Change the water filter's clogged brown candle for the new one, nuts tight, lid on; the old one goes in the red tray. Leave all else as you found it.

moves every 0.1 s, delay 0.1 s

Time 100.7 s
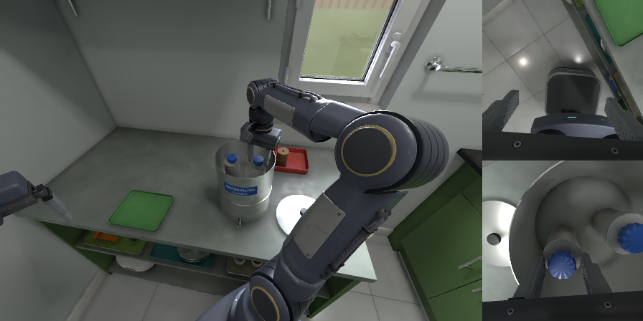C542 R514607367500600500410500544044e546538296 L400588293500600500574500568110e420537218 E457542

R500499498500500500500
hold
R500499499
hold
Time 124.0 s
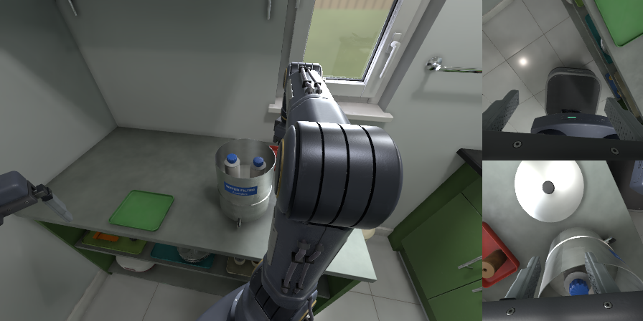C542 R535597359500600500442500418056e521532282 L400588293500600500574500567110e420537218 E457542

R521535491500480500500
R519534491500481500500
R519535492500480499500
R519536492500480500500
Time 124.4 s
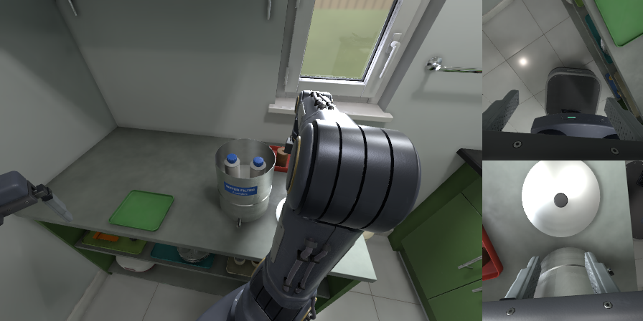C542 R544612356500600500468500405056e525532282 L400588293500600500574500568110e420537218 E457542

R517535492500480500500
R517536492500480500500
R516536493501480500500
R516536493501481500500
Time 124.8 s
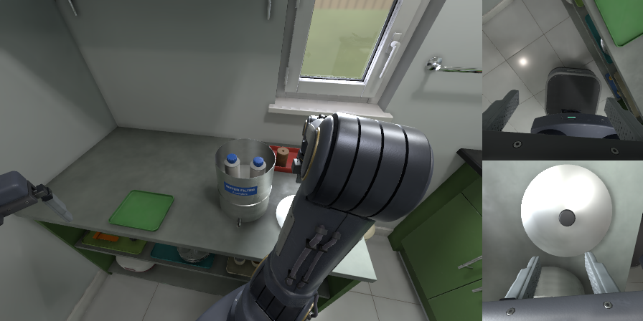C542 R551627353500600500497500400056e530533286 L400588293500600500574500568110e420537218 E457542

R515535493500481499500
R514533493500482499500
R511526495500485500500
R508517496500490500500
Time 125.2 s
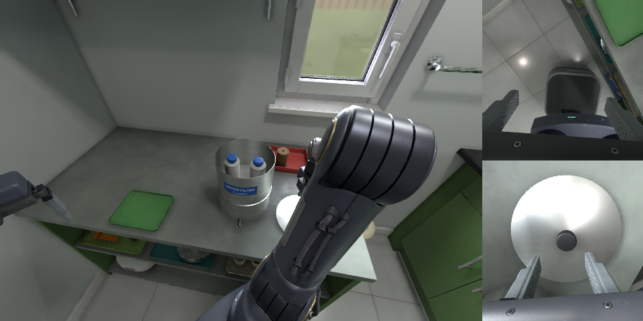C542 R557642350500600500524500403056e536535292 L400588293500600500574500568110e420537218 E457542

R504508497
hold
R500499499
hold
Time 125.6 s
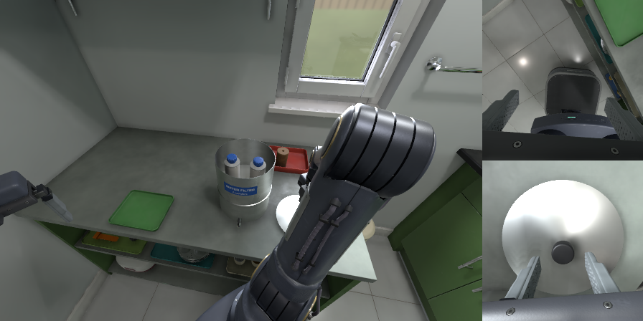C542 R559647349500600500533500406056e539535295 L400588293500600500574500568110e420537218 E457542

R500503499
R500509499
R499516499
R499520499
R500520499
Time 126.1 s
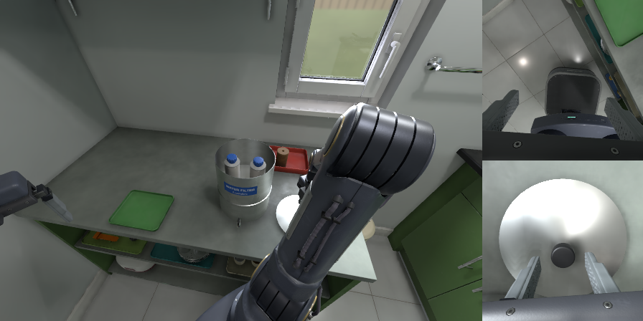C542 R559650349500600500533500406056e541536297 L400588293500600500574500567110e420537218 E457542

R500516499501500501500
R500511499
hold
hold
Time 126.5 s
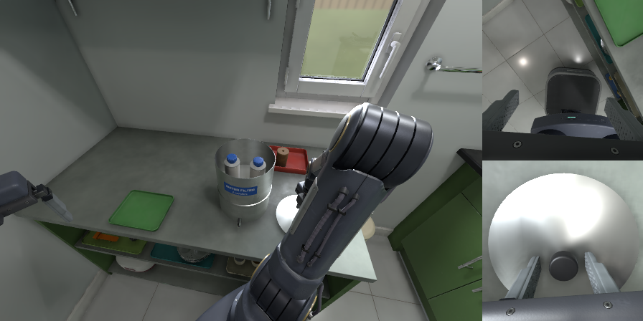C542 R559658349499600500533501406056e545538301 L400588293500600500574500568110e420537218 E457542

R500499499500500500464
hold
hold
hold
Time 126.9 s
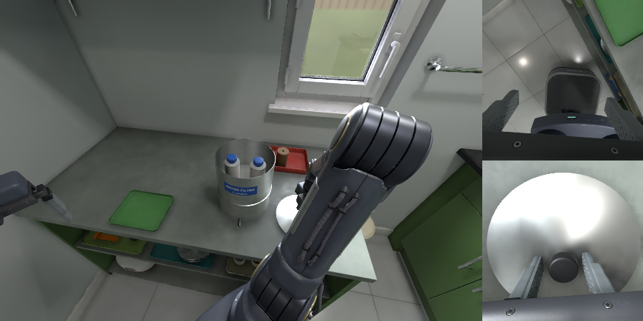C542 R559658349499600500533500406042e545539302 L400588293500600500574500568110e420537218 E457542

hold
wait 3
R501491499
R501482499500498500500
R500469499500495500500
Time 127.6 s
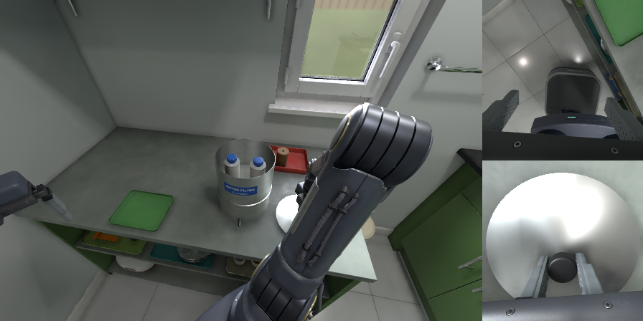C542 R559657349499600500533500406033e544538301 L400588293500600499574500568110e420537218 E457542

R499460499500491500500
R500449499500488499500e471490474
R499444499500487500500
R498442499500486500500
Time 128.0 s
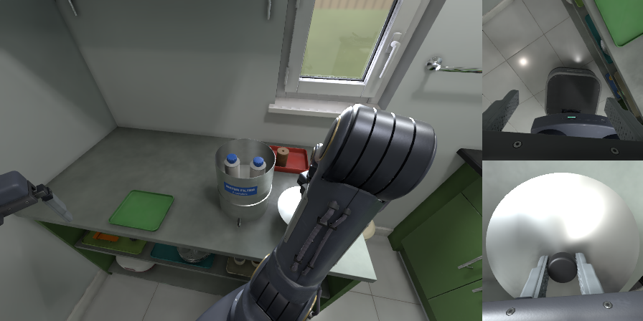C542 R559642349500600500544500410033e536534292 L400588293500600499574500568110e420537218 E457542

R497442500500486500500
R497441501500486500500
R496442501500486500500
R493442502500485500500
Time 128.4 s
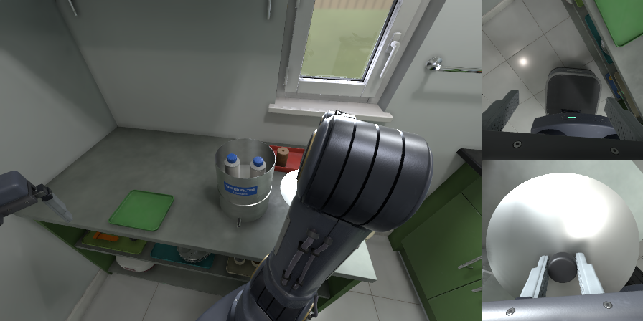C542 R558617350500600500561500421033e527533282 L400588293500600500574500568110e420537218 E457542

R490444502500486500500e495500492
R487448504500487500500e497500495
R483454506500488500500
R477468508500489500500
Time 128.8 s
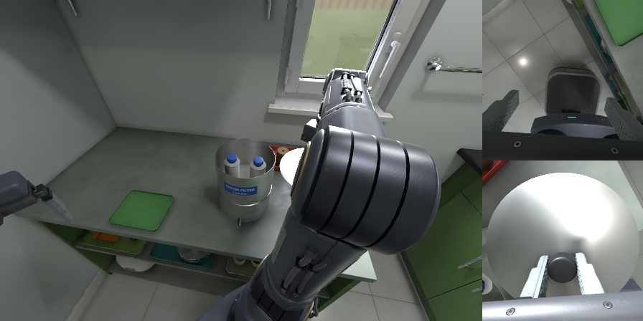C542 R553594351500600500576500435033e525532278 L400588293500600500574500568110e420537218 E457542

R470482510500490500500
R460492513500489500500
R452497516500487501500
R447499518500486501500
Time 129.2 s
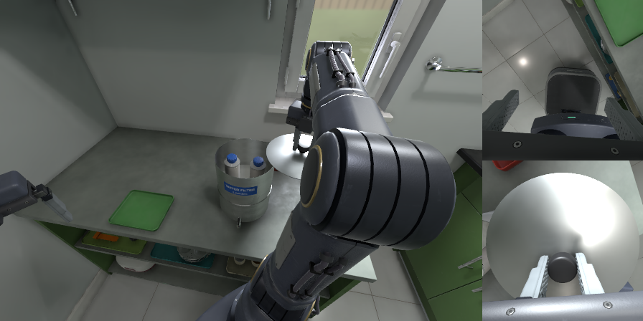C542 R541585356500600500585500448033e528533279 L400588293500600500574500568110e420537218 E457542

R446500519501486501500e517502521
R447500518501486500500e519504528
R447502517501486500500
R455508515500487501500
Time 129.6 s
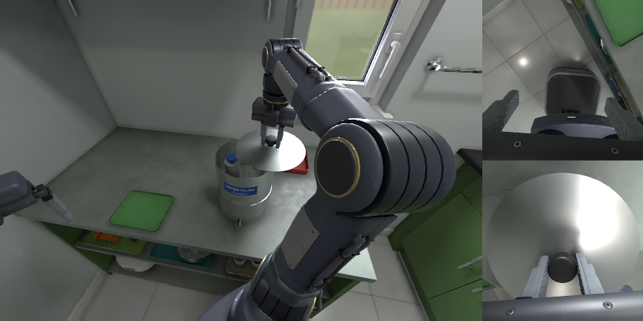C542 R516585364501600500595499468033e538535292 L400588293500600500574500568110e420537218 E457542

R465515512500489501500
R480520507500492501500
R491520502501495500500
R498512499
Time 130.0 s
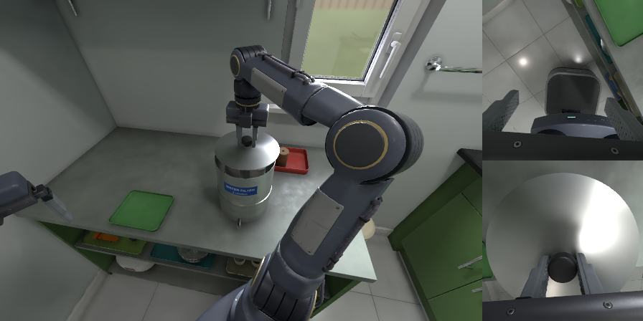C542 R504591369500600500598500481033e544539302 L400588293500600500574500568110e420537218 E457542

R500504498
hold
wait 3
R501499499
hold
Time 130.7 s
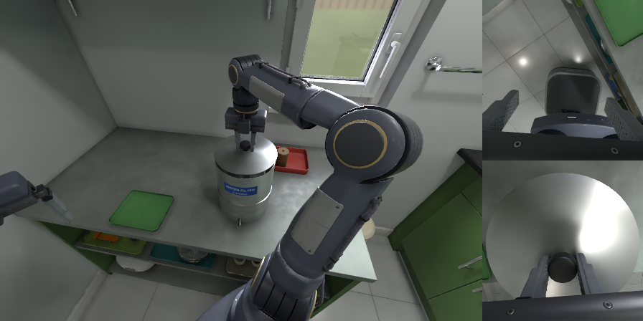C542 R504594369500600501599500483033e544538302 L400588293500600500574500568110e420537218 E457542

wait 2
R499501499501500501500
R498504499502500502500
R499504499502500503500
R500503498502500502500
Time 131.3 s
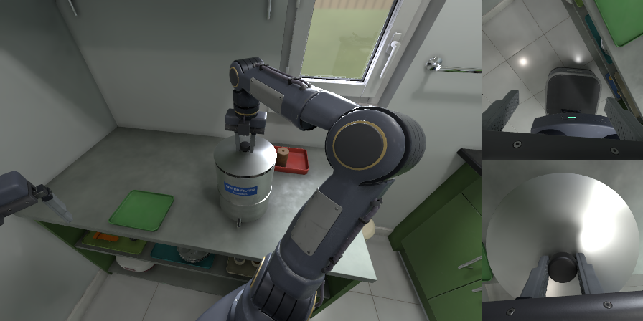C542 R503596369498600502599502483033e544538301 L400588293500600500574500568110e420537218 E457542

R502502497
R503502496
R502502497499500500500
R500502498498500499500
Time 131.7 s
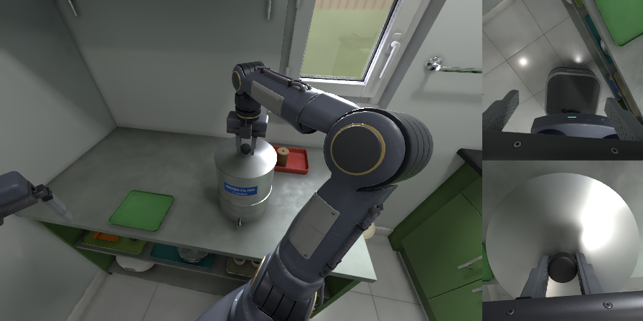C542 R504597369497600503598503483033e542537297 L400588293500600500574500568110e420537218 E457542

R499502499498500498500
R499503500498500498500
hold
hold
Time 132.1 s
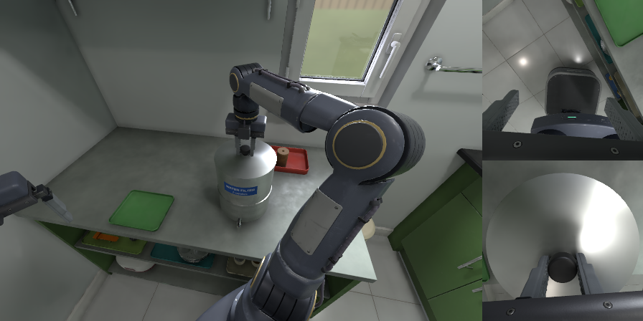C542 R503599369500600500599500483033e544538301 L400588293500600500574500568110e420537218 E457542

hold
R500500499500500500523
hold
hold
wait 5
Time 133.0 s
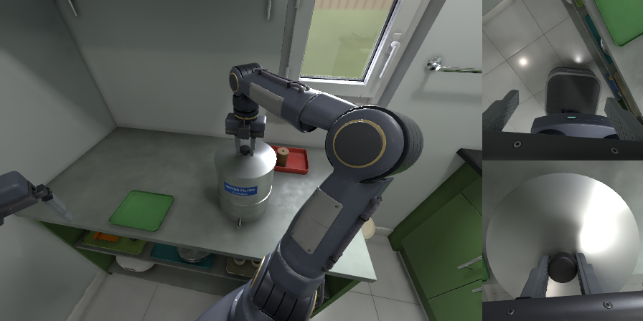C542 R503599369500600500599500483037e544539302 L400588293500600500574500567110e420537218 E457542

hold
hold
R501497499
R501487499
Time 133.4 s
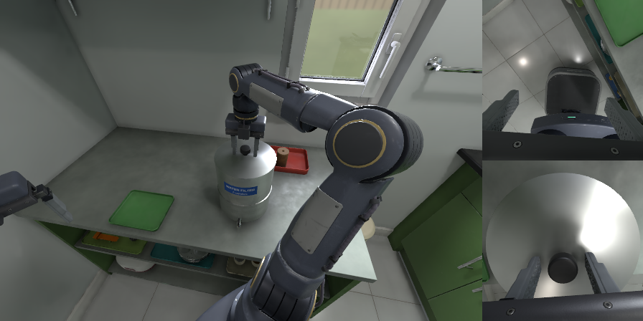C542 R503599369500600500599500483056e544539302 L400588293500600500574500567110e420537218 E457542

R500477498
R496471494
R490471489
R481476480
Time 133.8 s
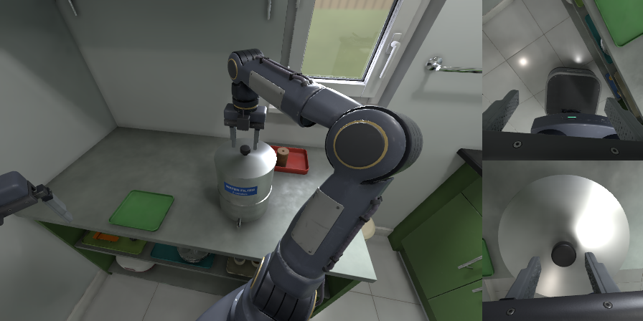C542 R502590368499600500599500483056e544538302 L400588293500600500574500567110e420537218 E457542

R472483471
R465491463
R463496461
R464499463
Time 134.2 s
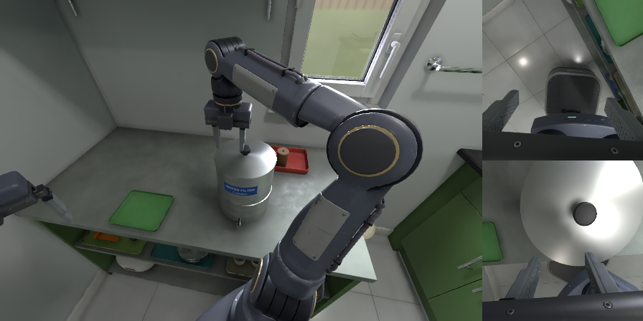C542 R490584356500600500599500483056e543537300 L400588293500600500574500568110e420537218 E457542

R470501469
R476502475
R483502482e503505515
R491501490
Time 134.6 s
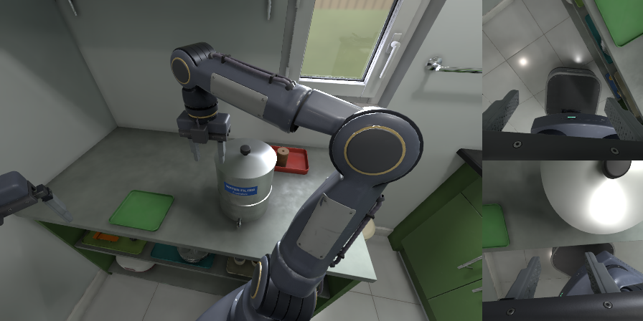C542 R478584344500600500599500483056e544538302 L400588293500600500574500568110e420537218 E457542

hold
hold
hold
hold
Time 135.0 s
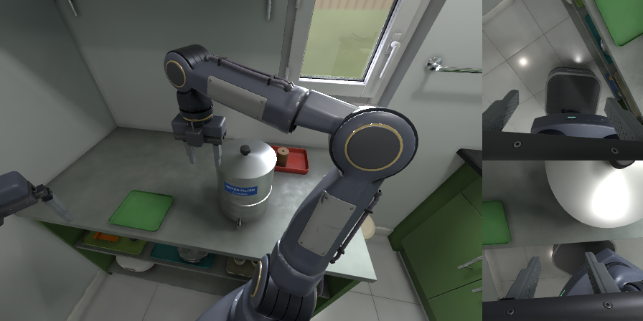C542 R477585343500600500599500483056e544539305 L400588293500600500574500568110e420537218 E457542

hold
hold
hold
hold
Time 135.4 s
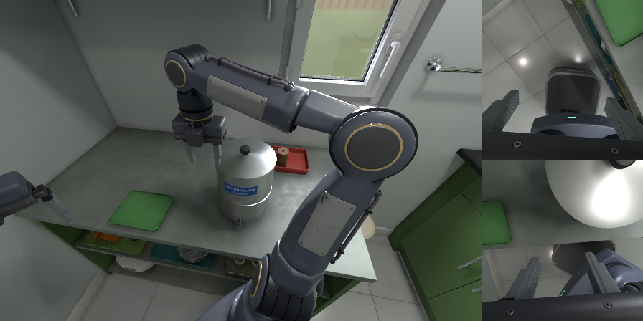C542 R477585343500600500599500483056e544539305 L400588293500600500574500568110e420537218 E457542

hold
hold
hold
hold
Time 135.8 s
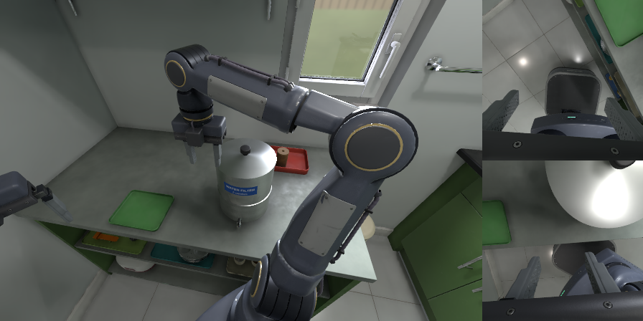C542 R477585343500600500599500483056e544539305 L400588293500600500574500568110e420537218 E457542

done
